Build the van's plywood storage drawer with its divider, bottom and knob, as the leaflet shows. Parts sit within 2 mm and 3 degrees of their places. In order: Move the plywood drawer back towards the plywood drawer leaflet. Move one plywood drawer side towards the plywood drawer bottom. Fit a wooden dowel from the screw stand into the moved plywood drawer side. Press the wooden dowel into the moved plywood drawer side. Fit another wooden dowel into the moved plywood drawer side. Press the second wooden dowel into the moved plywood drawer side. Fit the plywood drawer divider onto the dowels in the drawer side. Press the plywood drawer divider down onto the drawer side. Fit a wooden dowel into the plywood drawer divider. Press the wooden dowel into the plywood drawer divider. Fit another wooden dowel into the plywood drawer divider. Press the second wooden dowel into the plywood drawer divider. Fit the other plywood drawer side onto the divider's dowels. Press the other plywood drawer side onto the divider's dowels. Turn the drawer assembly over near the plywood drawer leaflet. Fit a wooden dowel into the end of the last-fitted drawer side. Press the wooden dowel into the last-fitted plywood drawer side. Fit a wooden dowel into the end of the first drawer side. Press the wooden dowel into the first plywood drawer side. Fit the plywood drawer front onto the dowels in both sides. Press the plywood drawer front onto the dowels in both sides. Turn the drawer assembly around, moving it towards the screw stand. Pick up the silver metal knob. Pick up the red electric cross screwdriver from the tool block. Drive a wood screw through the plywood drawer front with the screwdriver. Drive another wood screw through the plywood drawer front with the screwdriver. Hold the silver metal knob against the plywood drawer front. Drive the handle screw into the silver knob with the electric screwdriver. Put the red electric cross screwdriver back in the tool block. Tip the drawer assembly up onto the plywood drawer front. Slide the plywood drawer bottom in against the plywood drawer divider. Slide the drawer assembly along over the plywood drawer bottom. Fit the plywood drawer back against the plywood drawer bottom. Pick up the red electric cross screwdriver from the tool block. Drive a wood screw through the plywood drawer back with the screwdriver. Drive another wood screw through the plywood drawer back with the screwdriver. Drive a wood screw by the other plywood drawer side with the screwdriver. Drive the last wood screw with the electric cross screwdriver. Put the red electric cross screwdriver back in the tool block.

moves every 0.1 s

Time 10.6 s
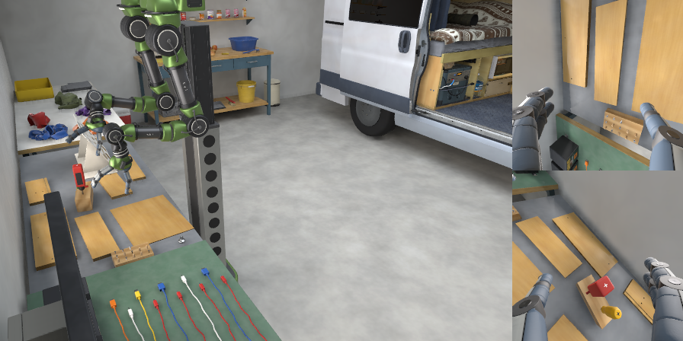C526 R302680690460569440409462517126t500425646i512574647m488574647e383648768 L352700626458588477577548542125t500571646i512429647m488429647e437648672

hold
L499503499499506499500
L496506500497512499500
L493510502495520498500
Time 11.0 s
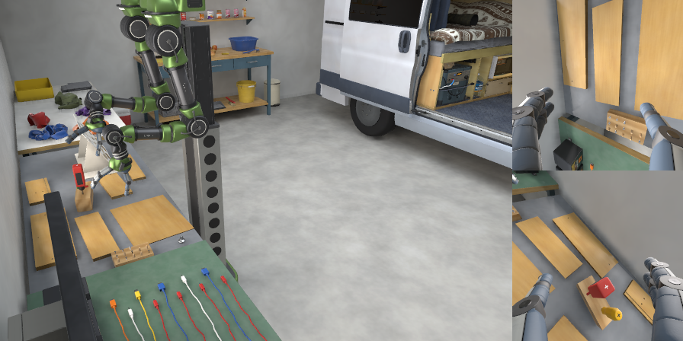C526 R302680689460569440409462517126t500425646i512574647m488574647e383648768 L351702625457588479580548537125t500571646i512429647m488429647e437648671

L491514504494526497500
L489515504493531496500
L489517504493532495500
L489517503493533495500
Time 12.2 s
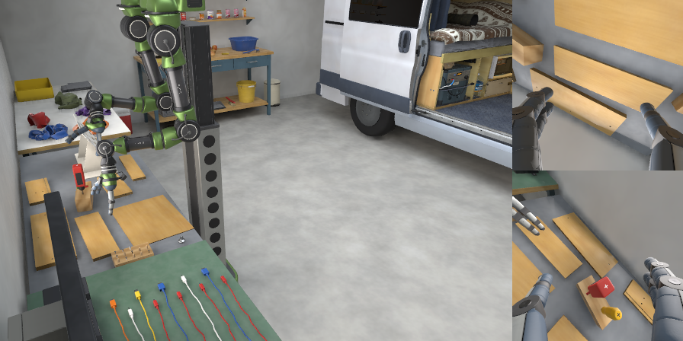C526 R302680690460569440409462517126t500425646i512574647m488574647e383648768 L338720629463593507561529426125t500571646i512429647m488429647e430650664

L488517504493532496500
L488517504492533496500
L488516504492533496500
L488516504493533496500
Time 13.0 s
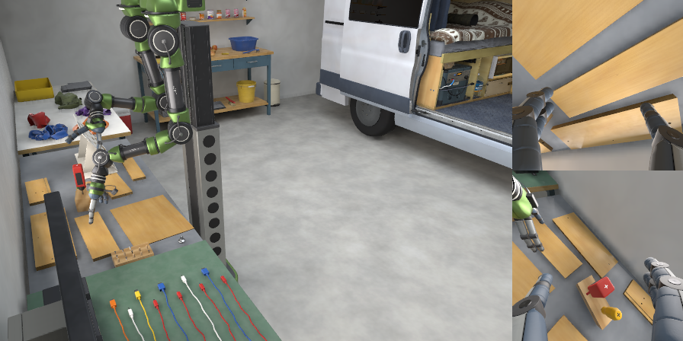C526 R302680690460569440409462517126t500425646i512574647m488574647e383648768 L330732631481597513493512401125t500571646i512429647m488429647e422651661

L488517504493532496500
L488517504493533496500
L488516504493533496500
L488516505493533496500
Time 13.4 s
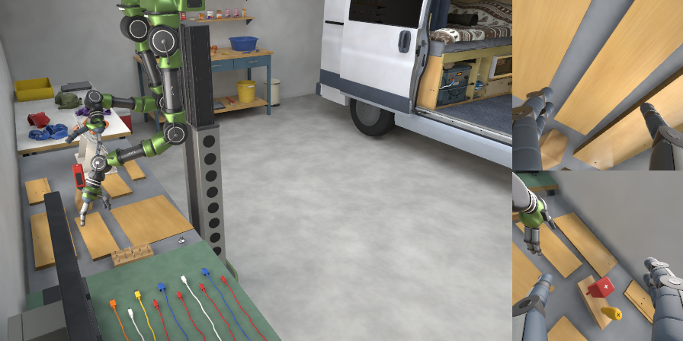C526 R302680690460569440409462517126t500425646i512574647m488574647e383648768 L326738633491599510455505411125t500571646i512429647m488429647e418651660

L488516505493532497500
L489516504493531497500
L490514504493529497500
L492511503495523498500
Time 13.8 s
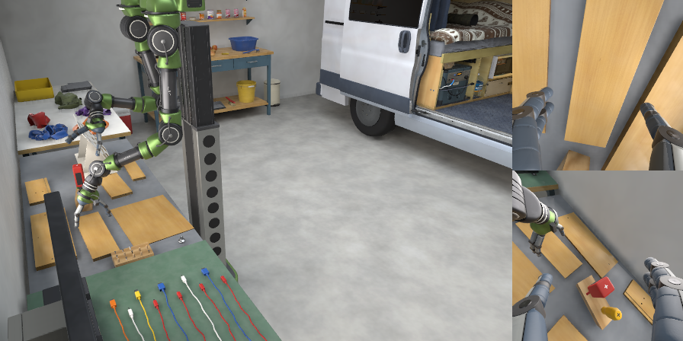C526 R302680690460569440409462517126t500425646i512574647m488574647e383648768 L321744634499600502422501437125t500571646i512429647m488429647e413651659

L495507503497516499500
L498504501498508499500
L500502501499504499500
hold
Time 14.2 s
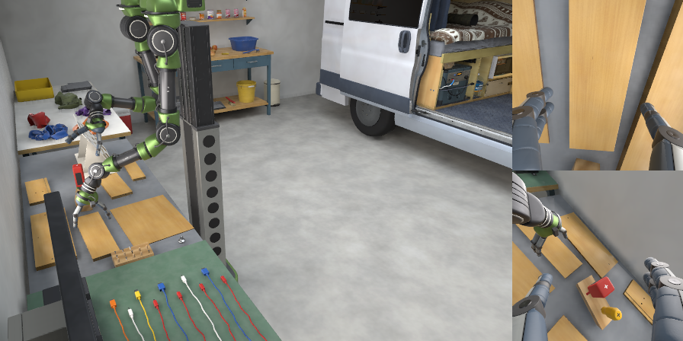C526 R302680690460569440409462517126t500425646i512574647m488574647e383648768 L320746634500600500416500446125t500571646i512429647m488429647e410651659

hold
hold
L501510501
L501520502500500501500
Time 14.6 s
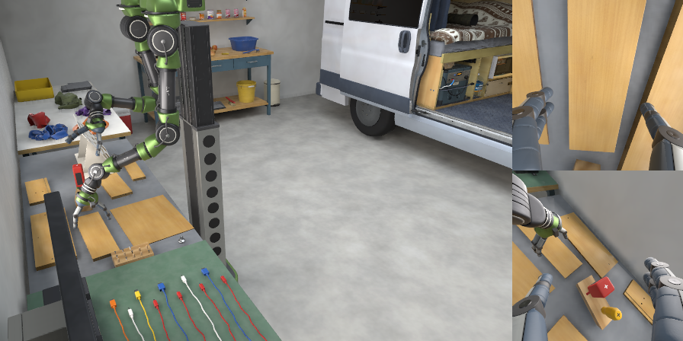C526 R302680690460569440409462517126t500425646i512574647m488574647e383648768 L320748635500600500416500446125t500571646i512429647m488429647e410651659

L501525502
L500523502
L500520501
L500517500
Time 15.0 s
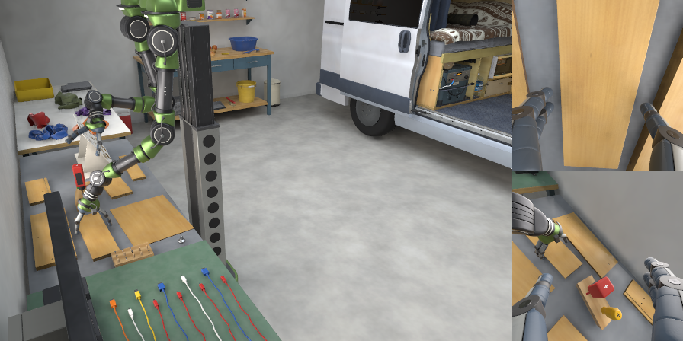C526 R302680690460569440409462517126t500425646i512574647m488574647e383648768 L320756635500600500416500446125t500571646i512429647m488429647e405651658

L501511500
hold
hold
hold
Rt500503500i500497500m500497500 Lt500497500i500504500m500504500
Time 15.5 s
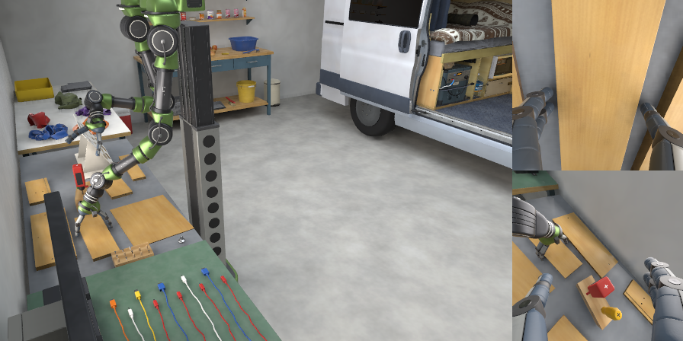C526 R302680690460569440409462517126t500425646i512574647m488574647e383648768 L320758635500600500416500446125t500571646i512429647m488429647e402650657

Rt500511504i500492503m500492503 Lt500496500i500505500m500505500
Rt500503500i500498500m500498500 Lt500496500i500505500m500505500
Rt500512503i500491502m500491502 Lt500496500i500504500m500504500
Rt500497498i500502499m500502499 Lt500496500i500504500m500504500
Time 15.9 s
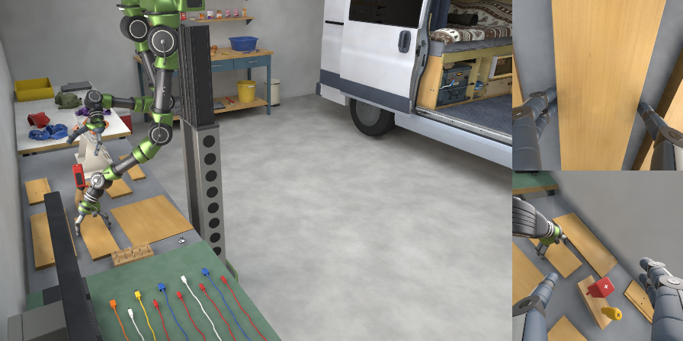C526 R302680690460569440409462517118t500433647i512568648m488568648e383648768 L320758635500600500416500446114t500566646i512436647m488436647e402650657

Rt500508502i500493502m500493502 Lt500496500i500504500m500504500
Rt500493497i500505498m500505498 Lt500496500i500504500m500504500
Lt500501500i500501500m500501500
Ri500505498m500505498 Lt500482502i500514502m500514502
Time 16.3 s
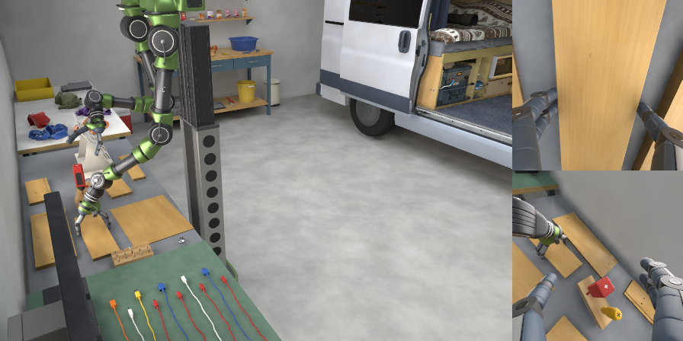C526 R302680690460569440409462517122t500430646i512569647m488569647e383648768 L320758635500600500416500446108t500564646i512439647m488439647e402650657

Rt500497499 Lt500460499i500530501m500530501
R500499501500501500500 L501498500t500444492i500543498m500543498
R493499504500505498500 L501493501i500544497m500543497
R485498508501512496500 L501485501t500446491i500546496m500546496
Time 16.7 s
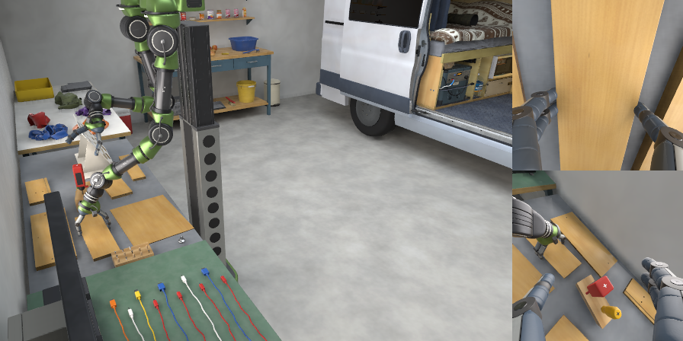C526 R301680690459570441409463520125t500428645i512570647m488570647e383648768 L320757635500600500416500446103t500559646i512439647m488439647e403650657

R474497512501519493500 L500473501
R466497515502525492500 L500462500
R460496518502529490500 L501450500
R458496519503531490500 L501439500
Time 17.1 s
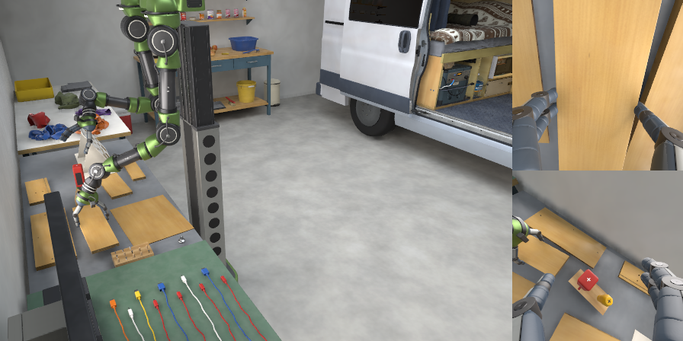C526 R288680696451576457416472546125t500428645i512570647m488570647e378649764 L320744635499600500416500446103t500559646i512439647m488439647e410651659

R457496519502532489500 L501431500
R457496519502532489500 L500427500500500500500
R456496519502531489500 L500425500
R456495519503531490500 L500425500
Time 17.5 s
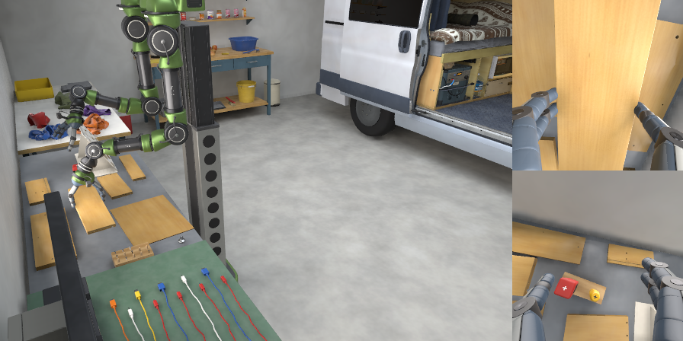C526 R272679703450584479436481575125t500428645i512570647m488570647e368651759 L320719635499600501416500446103t500559646i512439647m488439647e419651660

R456496519503531490500 L500430500
R456496518503531490500 L501439500
R457496518502530490500 L501453501
R461496517502528491500 L501466501
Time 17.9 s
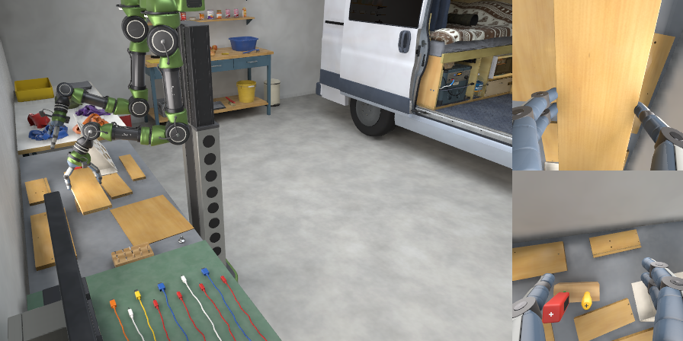C526 R256678710457590499466484593125t500428645i512570647m488570647e354651754 L320699635499600501416500446102t500559646i512439647m488439647e420651660

R469496514502522493500 L500480500
R479497510501516495500
R488498505501509497500
hold
